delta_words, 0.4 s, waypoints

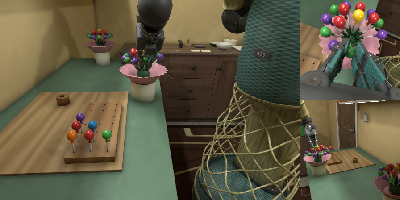R -13 186 676, -11 74 66, 99 2 14, 19. Camera 380, 1 46 89, 100 -2 0

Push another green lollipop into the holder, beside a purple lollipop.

R left 15 cw 12 close 7
